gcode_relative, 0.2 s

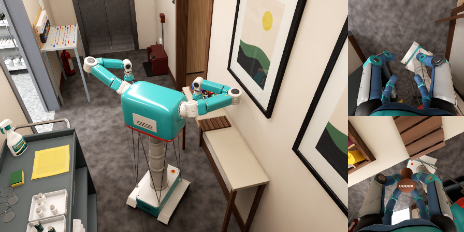R 312 -201 1005, 1 -1 -100, -88 47 -1, 33, tips 0 -23 123, 24 0 122, 0 24 123, -23 0 123. L 267 407 1021, 1 0 -100, 98 -22 1, 60, tips 0 37 124, 37 0 123, 0 -36 123, -37 0 123. Base. Camera -1206 -813 2276, 67 36 -65, 47 -88 -1

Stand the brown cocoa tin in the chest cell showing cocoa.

T1 G91 G1 X11.0 Y4.0 Z2.4 A0.0 B0.0 C1.0 S18.3
T1 M100 (middle) 1.0 -0.6 -0.9
M100 (base) 0.4 0.0 0.0
